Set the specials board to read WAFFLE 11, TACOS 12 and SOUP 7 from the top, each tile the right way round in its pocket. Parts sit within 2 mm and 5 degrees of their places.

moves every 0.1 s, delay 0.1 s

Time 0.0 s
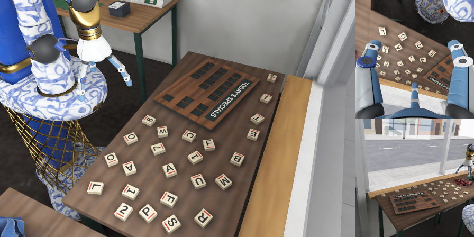C543 R442620418500600499551501586142t500418647i571541647m429541647e383541472

hold
R500497500
R500490500e500491500
R500482500e500482500
R500476500e500477500
R500476500e500478500
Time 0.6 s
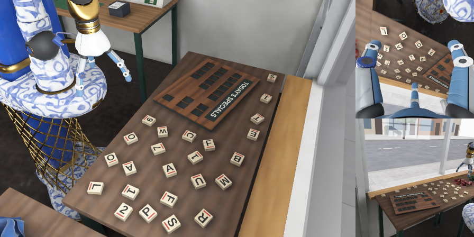C543 R442614418500600499551500586142t500418647i571541647m429541647e383538473

R500479500e500479500
R500487500e501483499
hold
hold
hold
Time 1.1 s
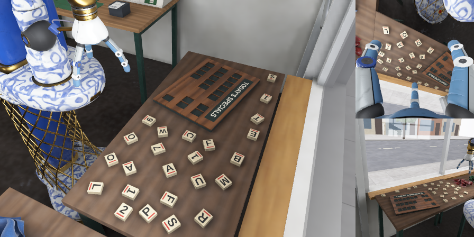C543 R442607418500600499551500586142t500418647i571541647m429541647e383529472

hold
hold
R500500500 B501501500
B506507501
B514515503
B522523505
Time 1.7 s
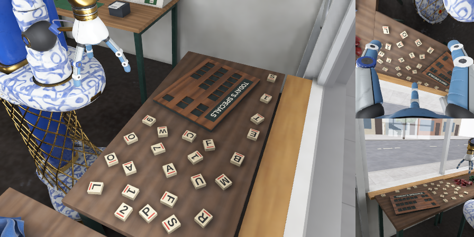C543 R443607418500600499551500586142t500418647i571541647m429541647e384529473

B528530507
B534536508
B539542509
B543546510
B545548511
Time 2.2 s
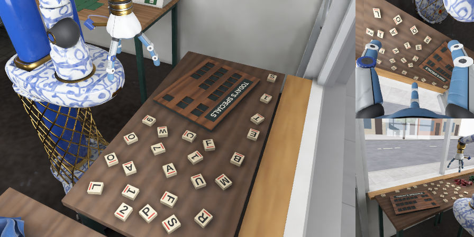C543 R466607427500600499549500587142t500418647i571541647m429541647e406529480

B545548511
B544548511
B543546510
B540543509
B535538508
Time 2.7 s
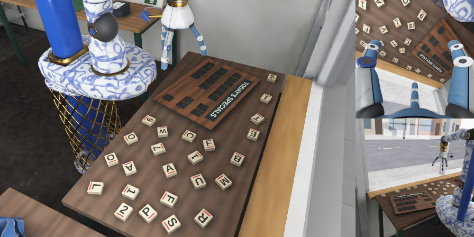C543 R502607441500600499546501589142t500418647i571541647m429541647e439529492

B530532507
B524525506
B516517504
B508509502
hold
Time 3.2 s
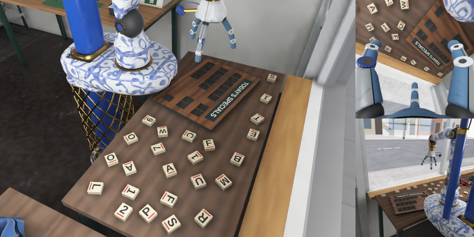C543 R524607451500600499544501590142t500418647i571541647m429541647e460529499

hold
hold
hold
R499501499
R493505496500501500500t500506500i495497500m505497500
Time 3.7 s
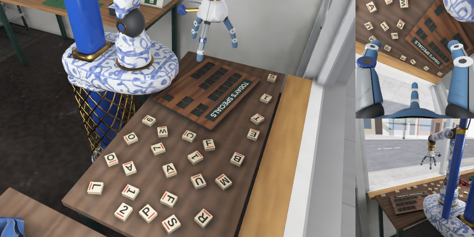C543 R524607451500600499543500590142t500418647i571541647m429541647e461529500

R486510491500503500500t500512500i490494500m510494500
R476516485500505500500t500511500i490494500m510494500
R468522480500507500500t500509499i491495499m509495499
R461528475500508500500t500506500i491495500m509495500
R456532472500509500500t500505500i490495500m510495500
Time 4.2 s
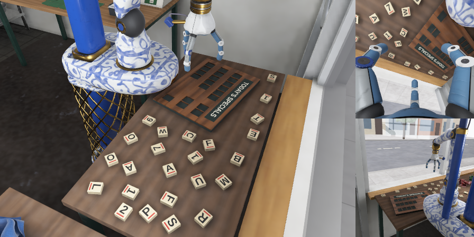C543 R513616444500600500551500586119t500432647i558534647m442534647e459529500

R454534471500510500500t500506500i490494500m510494500
R454534472499510501500t500507500i490494500m510494500
R454535471499509501500t500508500i490494500m510494500
R454536471499509501500t500508500i490494500m510494500
R455537471499510501500t500508500i490494500m510494500
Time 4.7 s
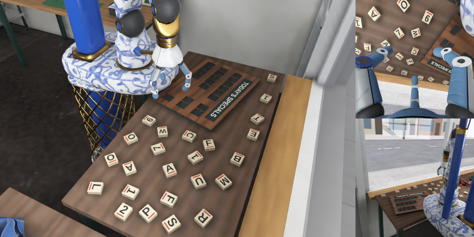C543 R488634429500600500564500576090t500442647i544525647m456525647e460529494

R456538472499510501500t500508500i495497500m505497500
R457539472500510500500t500509500i496497500m504497500
R457539472500509500500t500509500i496498500m504498500
R456539472499509501500t500503500i499499500m502499500
R457540473499510501500t500503500i493496499m507496499
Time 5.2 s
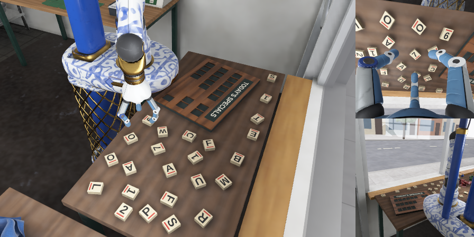C543 R465654415500600501577499564069t500455647i535520647m465520647e467535476

R458541473499510500500t500502500i499499500m501499500
R459540473499509500500t500505500i499500500
R463535477499508500500t500501500i501501500m499501500
R471529481499507500500t500504499i496498499m504498499
R480520486499505501500t500503500i501500500m499501500
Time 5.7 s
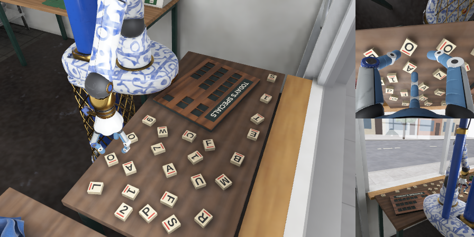C543 R444674402500600501586499550063t500458647i533519647m467519647e463548452

R488513491499503501500m499501500
R495506496
R498502499i501501500
hold
hold
R498505502t500503500i498499500m502499500
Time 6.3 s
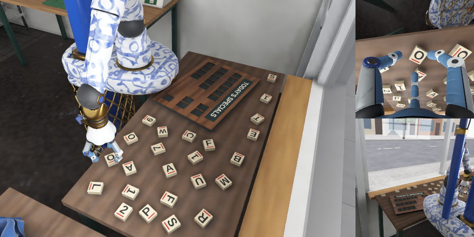C543 R439679399500600500588500547062t500461647i534519647m467519646e460553446

R496511503500501500500t500504499i496498499m504498499
R497515502t500502500i498499500m502499500
R499516501t500503499i497498499m503498499
R500513500t500505499i494496499m506496499
R500508500t500504500i497498500m503498500
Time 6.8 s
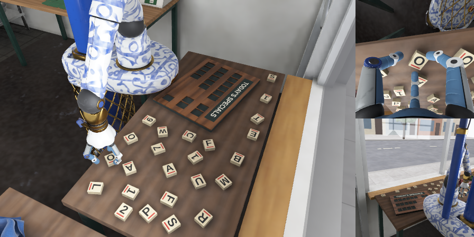C543 R438685399500600500589500546056t500464646i531518646m469518646e459556443

Rt500503501i497499501m503498501
R500501500t500503501i502501501m498501501
Rt500504500
Rt500501500i499500500m501500500
Rt500503498i493496498m507496498
Rt500504499i491495498m509495498
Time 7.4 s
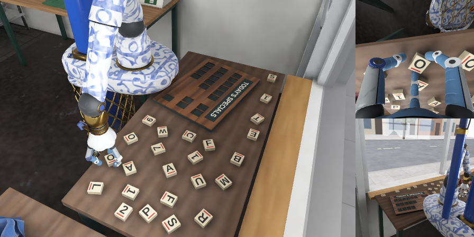C543 R438687399500600500589500546048t500471646i529516647m471517647e458558441

R500496500t500500501i499500500m501500500
R500490500t500502500i496499499m504499499
R504484502499502500500t500503499i494498498m506498498
R510480505500505500500
R521478510500509500500t500504499i492497498m508497498e520484519
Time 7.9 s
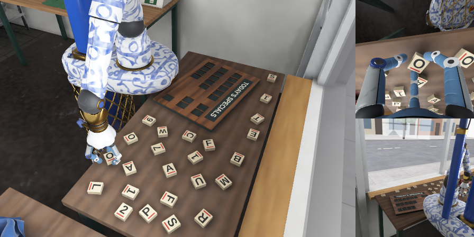C543 R439683400500600500589500545042t500474646i527514646m473514646e459555444

R534478515500515500500
R546483521499521501500t500501500
R554490526499526501500
R559495530500528501500
R560497532500529500500
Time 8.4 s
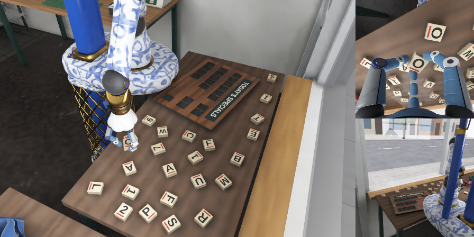C543 R458674408499600498599502516038t500478645i527512646m473512646e473546457

R558497533500529501500
R557496535500529501500e538497537
R556497538500529501500e536499541
R554497541500529501500e531500542
R551498544500529501500e527501544
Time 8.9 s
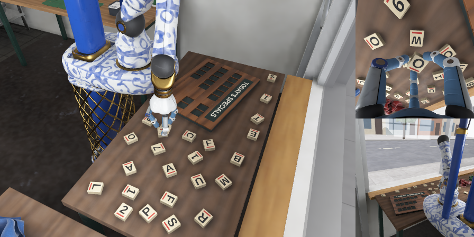C543 R488672426496600498593503464038t500478645i527512646m473512646e493544476

R549498547500529501500e523502545
R545499550500529501500e518502546
R540499554500529501500e513503547
R535500557501529501500e508503547
R532500560501529500500e503503546
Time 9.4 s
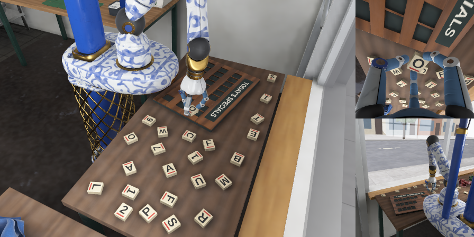C543 R513672452493600500562504422038t500478645i527512646m473512646e504545500

R527501561501529500500e498503545
R522501563501529501500
R518502565502529501500
R515502565502529501500
R512503566502529500500
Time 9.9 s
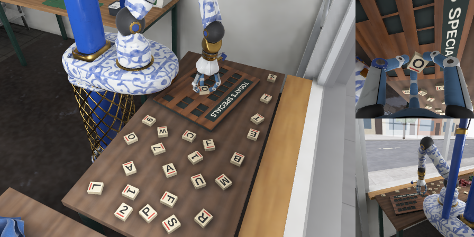C543 R527672484493600504514505401038t500478645i527512646m473512646e503547525

R510503567501529500500e482504539
R507503566502529500500e480505538
R505503567502529500500
R504503561502527500500
R503503552502523500500
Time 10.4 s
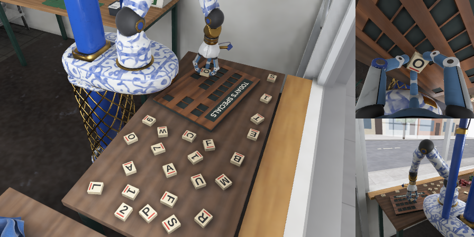C543 R532674519496599509462507408038t500478645i527512646m473512646e492549545

R502502538502517500500
R501501525501511500500
R501501514501506500500
hold
hold
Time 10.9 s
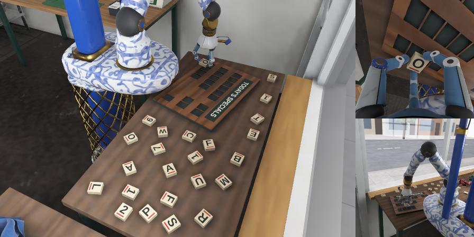C543 R533675538499599511438508422038t500478645i527512646m473512646e485551553

R500499499
hold
R502502502
R504505504499500499500
R505507506
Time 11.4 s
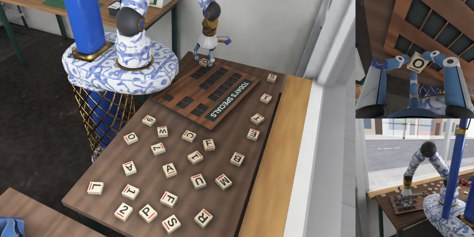C543 R533675538499599512438509422038t500478645i527512646m473512646e486551553

R504506505499500498500
R503508503
R501510501
R500510500e505508506
R500509500e505508505
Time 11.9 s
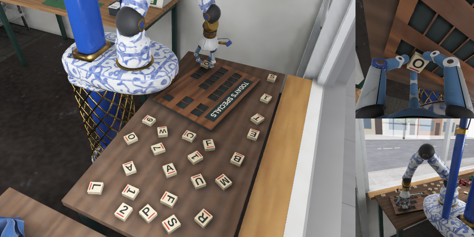C543 R535680540501599510438509422038t500478645i527512646m473512646e488554556

R500507500
R500504499
R500501498
R500500496499500500500
R500501496497500500500
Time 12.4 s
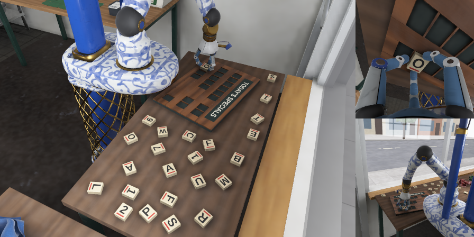C543 R535683540501599511438509422038t500478645i527512646m473512646e490557557

R500502499493500499500
R500503501491500499500t500498501i495500499m506500499
R500503503492500499500t500492501i501504500m501503500
Rt500485502i506507501m495507501
R500501501498500499500t500485501i507507501m494507501
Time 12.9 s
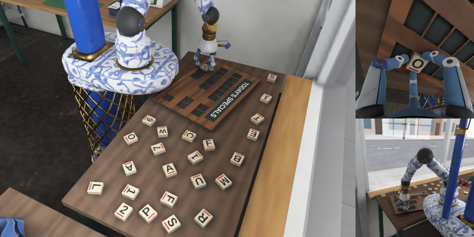C543 R535684540502600500438501422040t500475646i527512646m472512646e486559562

Ri507506501m493508501
Rt500496500i504503500m493508501
Rm493508501
Rm493507501
Rm493507501
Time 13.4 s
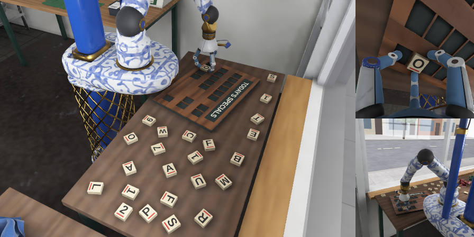C543 R535684540502600498438500422061t500461647i534520647m468518646e485560563

hold
Rm494505502
R499499500
R499494500m495503502
R501488500500498500500m497501501
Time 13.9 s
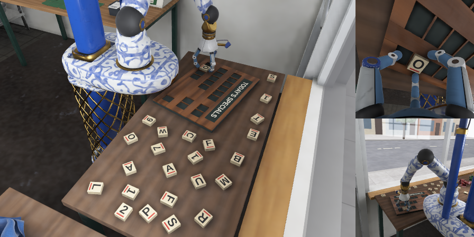C543 R535683540502600498438500422066t500461647i534520647m463523647e484560563

R507481498500494500500m502497500
R516480496500489500500m504496499
R529483493500481501500
R541487490500473501500m503498499
R551491487501465500500e535509485
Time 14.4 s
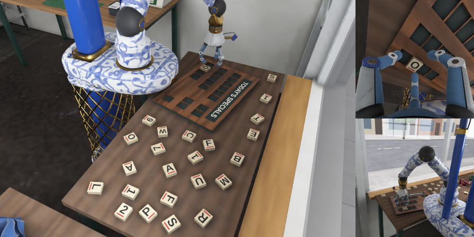C543 R544675538502600498456499410064t500461647i534520647m465521647e485556560

R558494485501460500500m501499500
R561497485500459500500
R562499485500459500500
R561502485501458500500
R561504485501458500500
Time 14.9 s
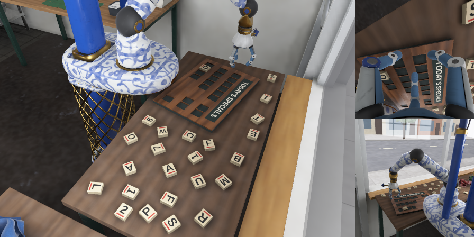C543 R574673530500600499526499404063t500461647i534520647m466520646e506564550

R561507485501458500500e542536472
R558508486501460499500
R550508488501466499500
R540507490500473499500
R528505494500481499500
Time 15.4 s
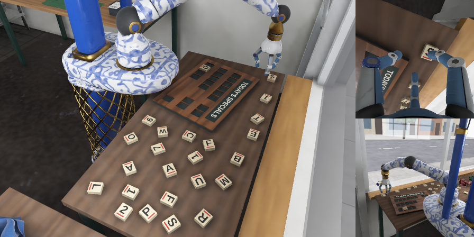C543 R603676522499600500582501443063t500461647i534520647m466520647e527583534

R517504497501488499500
R507501499501495499500
R502500500
R500500500500500499500
R500500500
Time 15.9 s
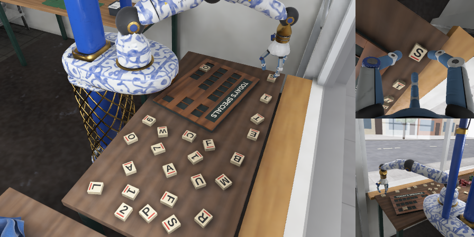C543 R610677521500600500590500456063t500461647i534520647m466520647e532591528

hold
hold
R500509504500502500500
R501519506500504500500
R501521505
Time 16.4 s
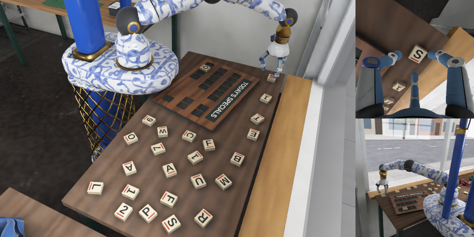C543 R610680522500600500589500454063t500461647i534520647m466520647e532592529

R500518502t500503500i498498500m502499500
R500512500t500508500i493496500m507496500
R500508500t500512500i490494500m510494500
R500504500t500501500i498499500m502499500
Rt500505499i493496498m506496498
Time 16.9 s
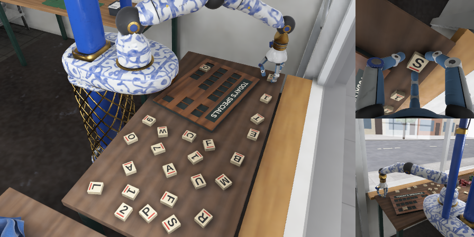C543 R610687523500600500588500453047t500470647i528516647m472516647e533597529

Rt500504498i493496497m507496497
Ri492496498
hold
hold
R500493500m507499499
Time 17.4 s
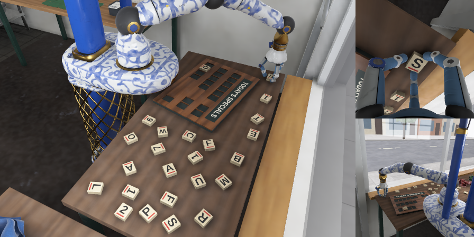C543 R610687523500600500588500453042t500474645i527513646m473513646e533597529

R499486500
R494481502500504500500
R487479504500510501500
R476476509500518502500
R466476512499525502500e476464526
